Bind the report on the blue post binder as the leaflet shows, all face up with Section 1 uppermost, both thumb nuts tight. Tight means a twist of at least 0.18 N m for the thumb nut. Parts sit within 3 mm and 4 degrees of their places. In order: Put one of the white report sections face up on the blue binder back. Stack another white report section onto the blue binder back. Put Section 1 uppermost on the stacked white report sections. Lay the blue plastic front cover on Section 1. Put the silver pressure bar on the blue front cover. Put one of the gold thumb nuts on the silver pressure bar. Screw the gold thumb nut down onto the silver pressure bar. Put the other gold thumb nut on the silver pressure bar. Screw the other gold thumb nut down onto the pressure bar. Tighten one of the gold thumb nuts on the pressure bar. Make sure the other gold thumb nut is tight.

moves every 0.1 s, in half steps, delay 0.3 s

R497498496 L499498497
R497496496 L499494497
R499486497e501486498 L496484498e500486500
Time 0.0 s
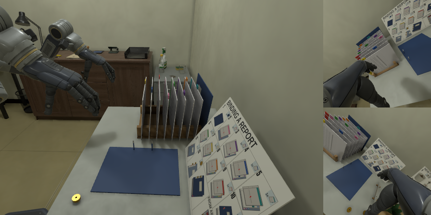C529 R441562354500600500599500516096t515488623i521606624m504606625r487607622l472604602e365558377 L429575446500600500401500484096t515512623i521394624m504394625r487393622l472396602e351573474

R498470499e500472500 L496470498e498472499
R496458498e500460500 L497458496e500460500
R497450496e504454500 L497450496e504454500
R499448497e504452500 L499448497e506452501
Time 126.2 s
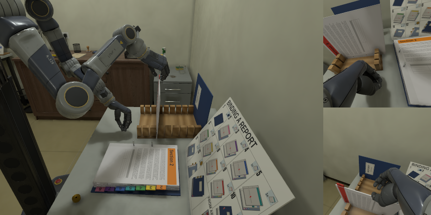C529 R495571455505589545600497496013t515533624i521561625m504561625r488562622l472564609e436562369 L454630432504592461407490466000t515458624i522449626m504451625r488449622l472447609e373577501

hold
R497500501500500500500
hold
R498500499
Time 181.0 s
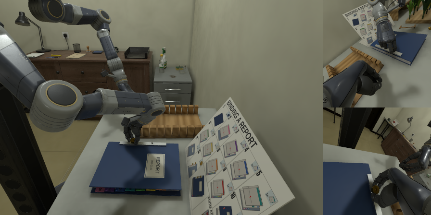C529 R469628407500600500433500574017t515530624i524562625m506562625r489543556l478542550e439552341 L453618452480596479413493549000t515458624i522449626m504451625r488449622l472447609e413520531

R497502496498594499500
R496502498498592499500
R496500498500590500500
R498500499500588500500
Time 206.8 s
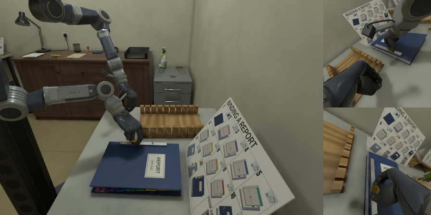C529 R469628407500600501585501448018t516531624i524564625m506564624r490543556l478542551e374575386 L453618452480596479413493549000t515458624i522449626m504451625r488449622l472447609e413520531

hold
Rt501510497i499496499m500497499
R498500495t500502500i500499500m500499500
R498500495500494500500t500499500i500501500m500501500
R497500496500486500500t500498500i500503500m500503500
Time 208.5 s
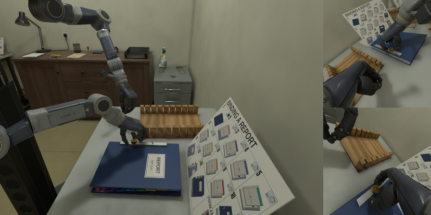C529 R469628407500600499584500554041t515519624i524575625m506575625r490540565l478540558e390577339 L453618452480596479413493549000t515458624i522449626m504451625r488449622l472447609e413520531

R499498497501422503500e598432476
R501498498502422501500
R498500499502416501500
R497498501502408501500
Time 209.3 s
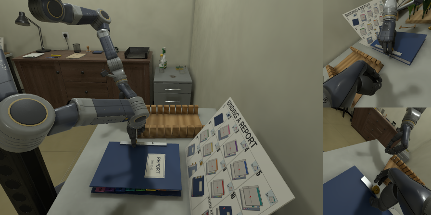C529 R469628406500600499462501593041t515519624i524575625m506576625r490540566l479540559e434553330 L453618452480596479413493549000t515458624i522449626m504451625r488449622l472447609e413520531

R497500501500418500500t500504500i500496500m500496500
R498498499500438500500t500503500i500496500m500496500e528476570
R497498496500460500500t500501500i500500501m500499500
R497500496500478500500t500499500i500501500
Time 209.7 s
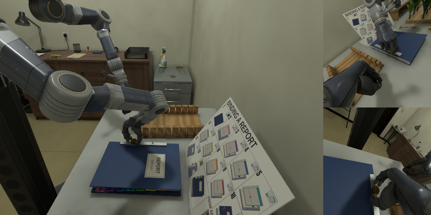C529 R469628407500600500414500552034t515522624i524571625m506572625r490540566l479540559e444548344 L453618452480596479413493549000t515458624i522449626m504451625r488449622l472447609e413520531

R499500497500488500500t500503500i500495500m500496500
hold
Rt500504500m500496500
R496500498t499504500i500495500m500495500
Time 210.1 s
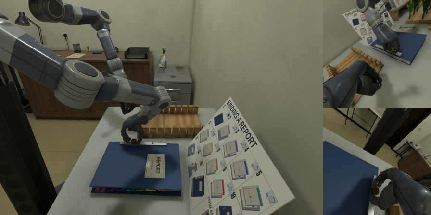C529 R469628407500600500403500525030t515524624i524569625m506569625r490540566l479540559e448544355 L453618452480596479413493549000t515458624i522449626m504451625r488449622l472447609e413520531

R496500498498506499500i500495500
R496498498500512500500t500499500i500495500m500495500
R496498498500524500500t501505499i499498499m500498499
R499500497501538498500t502514497i499496498m500496498r500500497l500500498
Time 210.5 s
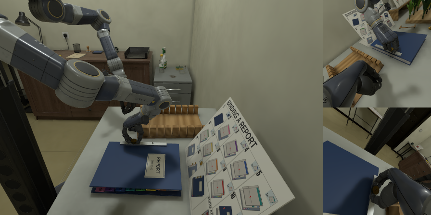C529 R469628407500600500404500527021t515527624i524562626m506563625r490540566l479540559e448544355 L453618452480596479413493549000t515458624i522449626m504451625r488449622l472447609e413520531

R499500497501560498500t502519495i499494498m499494497e477516437
R498500499500584500500t501514496i499494498r500500497l500500497
R496500498500596500500i499493498m499492497r500500497e447530409
R496498498501598498500m500492497r500500497l501501498
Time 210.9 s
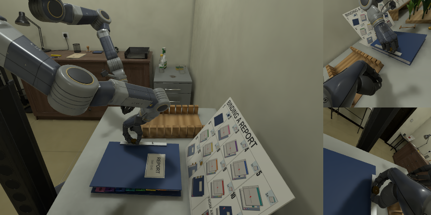C529 R469628407500600500412500548019t515528624i524562625m507563625r490540564l479540558e446546350 L453618452480596479413493549000t515458624i522449626m504451625r488449622l472447609e413520531

R499500497500598500500t501515496i499493498m500491497r500500497l501501498e433526427
R499500497500598500500t502517495i498492497m500490496r500500497l500501498
R499500497500590500500t502518494i498491497m500489495l500500498
R499500497500580500500m500488495r500501497l500500498
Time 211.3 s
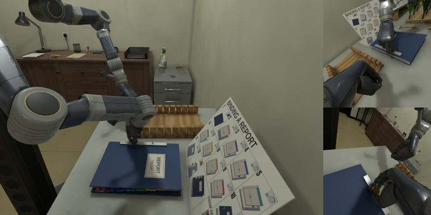C529 R469628407500600499467501594018t515529624i524561625m506564625r490540561l479540555e435552330 L453618452480596479413493549000t515458624i522449626m504451625r488449622l472447609e413520531

R497500496500576500500t502518494l500501498
R497500496500576500500
R497500496498576499500r499501499
R497500496498578499500
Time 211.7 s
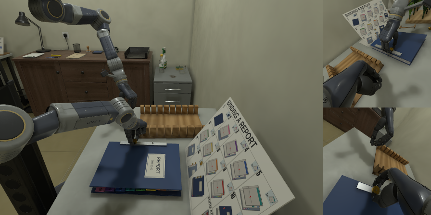C529 R469628407500600500532500595017t515530624i524561625m507564625r490541558l479541552e421557320 L453618452480596479413493549000t515458624i522449626m504451625r488449622l472447609e413520531

R497500496498584499500
R497500496497586501500r500502499
R497498496497582501500
R498500495497576501500
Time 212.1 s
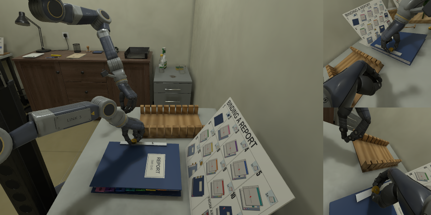C529 R469628407500600501580499560017t515530624i524561625m507564625r490542556l478542551e401570327 L453618452480596479413493549000t515458624i522449626m504451625r488449622l472447609e413520531

R497502494497578501500e424506657
R494502494497586501500e439486670
R496500495497582501500t501514496i498493498m499492496l500500499e468470655
R493498496497564501500t501516495m499491496
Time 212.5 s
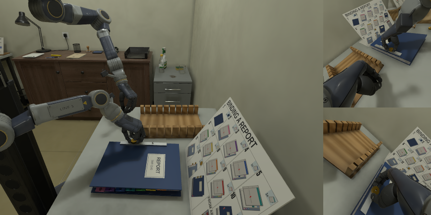C529 R470628407500600501600500495017t516529624i524561625m507563625r490543556l478542551e377580363 L453618452480596479413493549000t515458624i522449626m504451625r488449622l472447609e413520531

R493498496497544501500t501518495i498491498m499490496
R495498497497526501500t500519494i498490496
R495498497499514502500
Rm500489495
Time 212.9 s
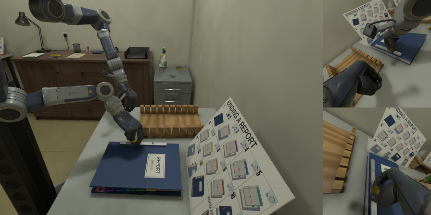C529 R470628407501600501585500447018t517529624i524562626m506563625r490544556l478542550e374574388 L453618452480596479413493549000t515458624i522449626m504451625r488449622l472447609e413520531

Ri499491497
hold
hold
R495500497t500510498i499496499m500495498
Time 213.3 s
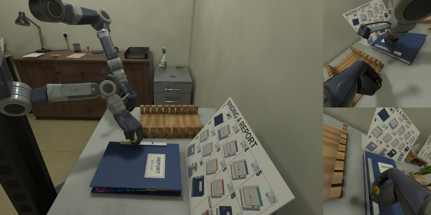C529 R470628407500600501581500442017t516529624i524561625m506563625r490544556l478542550e374573391 L453618452480596479413493549000t515458624i522449626m504451625r488449622l472447609e413520531

Rt499500500i499500500m499500500
R495500497499492502500t500499500i499502500m500501500
R495500497500484500500t500498500i500502500m500503500
R495502497500470500500t500497500i500503500m500504500
R495502497499456502500t499492500i500509500m500508500r500499502l500499501
R495502497500440500500t499492500i500513500m500509500r500496504l500499503
R496500498500428500500i500509500r500499505l501498506e523530371
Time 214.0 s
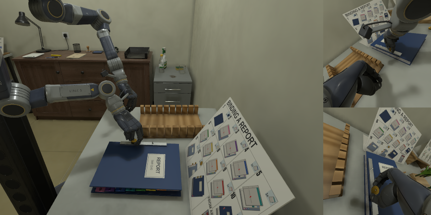C529 R469628407500600500584500446022t517527624i524564625m506565626r490544556l478542550e374574389 L453618452480596479413493549000t515458624i522449626m504451625r488449622l472447609e413520531

R501496498500426500500r500499503l500499504
R500498500502430501500i499500500r500501504l500500502e569502353
R498498499502434501500l500500502
R495502497501432503500i500499500r500500503
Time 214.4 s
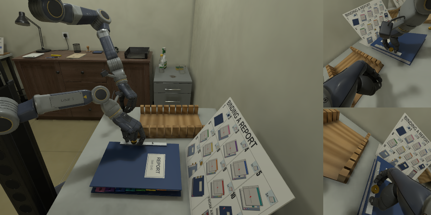C529 R469628406500600499599500487041t515519624i524576626m506574626r490541559l478540554e375579369 L453618452480596479413493549000t515458624i522449626m504451625r488449622l472447609e413520531

R494502499501422503500r500500502
R495502497502416501500l501500502
R496500498502418501500r500499501
R499500497502422501500r500499501
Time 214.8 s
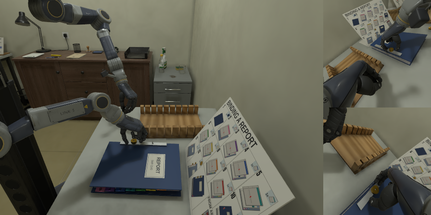C529 R469628407500600499589500546042t515518624i524575626m506575626r490541564l478540557e394575335 L453618452480596479413493549000t515458624i522449626m504451625r488449622l472447609e413520531

R500500496502424501500r500499501l500499501e605422462
R500500496499426502500
R499500497499424502500
R499498497502418501500
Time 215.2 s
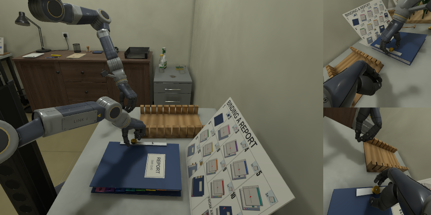C529 R469628407500600499551500586042t515518624i524575626m506575626r490541565l479540559e413562321 L453618452480596479413493549000t515458624i522449626m504451625r488449622l472447609e413520531

R498498499502410501500
R497498501502406501500
R497500501502404501500t500504500i500496500m500496500
R498500499500402500500t500505500i500495500m500494500e564468592
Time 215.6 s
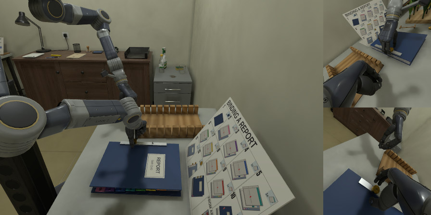C529 R469628406500600499494501600042t515518624i524575626m506575626r490540566l478539560e429553323 L453618452480596479413493549000t515458624i522449626m504451625r488449622l472447609e413520531

R498498499500404500500t499505500i500494500
R498498499500422500500t499500500i500499500m500499500
R496498498500444500500t500507499i499496499m500496499r500500499l500500499
R497498496500464500500t500502500i500499500m500499500r500500501l501500500
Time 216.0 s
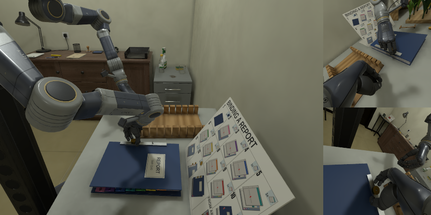C529 R469628406500600500428500569035t516521624i524572626m506572626r490540566l478539560e442548340 L453618452480596479413493549000t515458624i522449626m504451625r488449622l472447609e413520531

R499500497500478500500t501506499i500496499m500497499r500500499l501500500
R499500497498490499500t501512497i499493499m500494498r500500498l500501498
Rt502523493i499488497m500488496r500500497l501500497
R496498500500500500500t502524492i499489497m499489496r500500497l501500497
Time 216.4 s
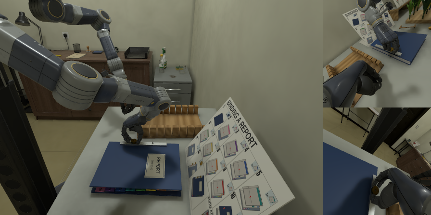C529 R469628407500600500405500530027t515526624i523568625m506568625r490540566l479539559e448544354 L453618452480596479413493549000t515458624i522449626m504451625r488449622l472447609e413520531

Rt502524491i499489497m499489496r500500497l501501498
R496498500500506500500t502525491i498489497m500489496r500500497l500500498
R496498500500514500500r500500497l500500498
R496498500500528500500i498489496r500500497l500500498e496502473
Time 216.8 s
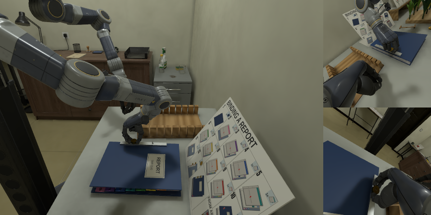C529 R470628407500600500403500525018t516530623i524563624m506563624r490540563l479539557e448544356 L453618452480596479413493549000t515458624i522449626m504451625r488449622l472447609e413520531

R496498500501544498500r500501497l500501498
R496500498501566498500
R496500498502588501500e457526413
R496500498502598501500t504526490m499489496r499501499l500501499
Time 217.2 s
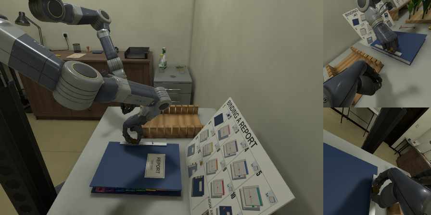C529 R469628407500600499407500536017t515530624i523562625m507563624r490540559l479539554e447544352 L453618452480596479413493549000t515458624i522449626m504451625r488449622l472447609e413520531

R496500498500598500500e437528415
R498500499500598500500
R498500499500596500500r500501499l500501499e441516441
R498500499499586497500
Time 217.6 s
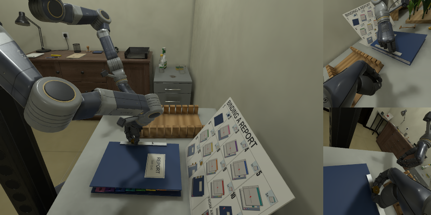C529 R469628406500600500445500584017t514530624i523561624m507563624r490541557l479541552e438550334 L453618452480596479413493549000t515458624i522449626m504451625r488449622l472447609e413520531

R496500498500578500500
R496500498500574500500e444534490
R496500498500572500500
R496500498500574500500
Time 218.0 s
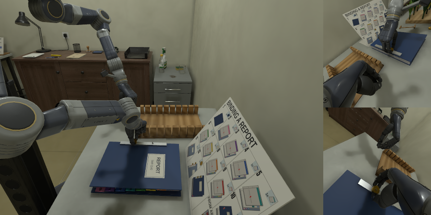C529 R469628407500600499513501599017t514531623i524562624m506564625r490542556l478542551e426553320 L453618452480596479413493549000t515458624i522449626m504451625r488449622l472447609e413520531

R498500499500578500500t505524491m499487494r500501500
R498500499497584501500
R499500497497584501500
R497498496498564499500
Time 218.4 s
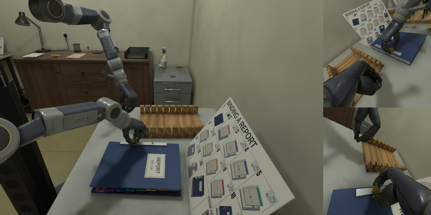C529 R469628407500600501564499577017t514531623i524562624m506564625r490542556l478542551e409565322 L453618452480596479413493549000t515458624i522449626m504451625r488449622l472447609e413520531

R497498496497544501500m501489495
R497500496499538502500e470512559
R499498497500536500500e477508554
R496500495497536501500e501504528
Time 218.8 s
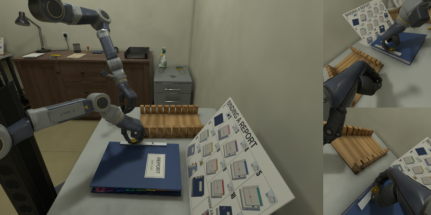C529 R469628407501600501596499529017t515531623i524562625m505563624r490543556l478542551e388578342 L453618452480596479413493549000t515458624i522449626m504451625r488449622l472447609e413520531

R493502496497540501500
R495500497499544502500
R496500495499538502500
R496500495500524500500
